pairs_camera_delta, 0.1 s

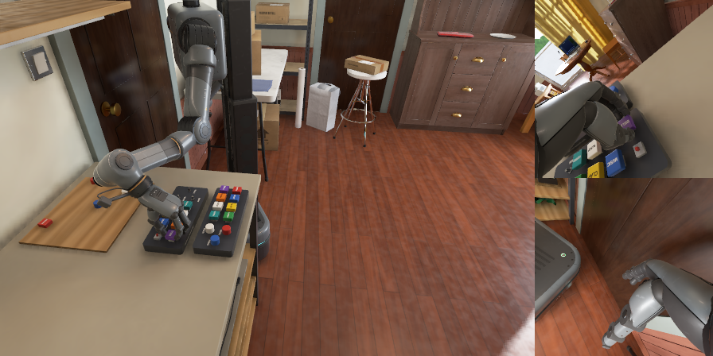R -402 -238 1886, 22 74 63, -90 40 -15, 96, tips 17 -13 122, 29 106 123, 6 107 125, -18 107 121. L -260 148 849, 2 82 57, -99 -8 14, 23, tips 16 -26 124, 25 -66 124, 6 -66 124, -14 -43 57. Base. Camera 1468, 1 -82 -58

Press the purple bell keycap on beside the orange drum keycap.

R: position x=+0 y=+0 z=+0 | L: position x=-9 y=-16 z=-9 rotation rx=-0.3 ry=+3.6 rz=+2.3 grip=+1 thumb thumb_x=+0 thumb_y=+1 thumb_z=-1 index index_x=+0 index_y=-2 index_z=-1 middle middle_x=+0 middle_y=-2 middle_z=-1 ring ring_x=+0 ring_y=+0 ring_z=+1 | base forward=+0 left=+0 turn_left=+0.0
